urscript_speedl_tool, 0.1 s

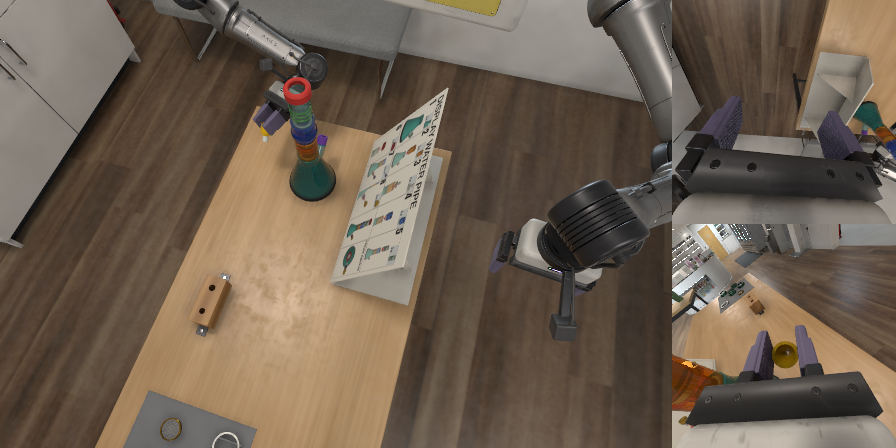R -203 833 626, -66 20 -72, -68 25 69, 29. L 266 603 181, 0 100 0, -93 0 37, 94. Base. Camera 991, -3 92 40, 100 4 0

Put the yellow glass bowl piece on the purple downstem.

speedl(in_tool([-0.047, -0.079, -0.219, 0.02, 0.22, 0.15]), a=5) # right
rq_move(193) # right
speedl(in_tool([0.000, 0.000, 0.000, 0.00, 0.00, 0.00]), a=5) # left
rq_move(0) # left
set_base([0.000, 0.000, 0.00])
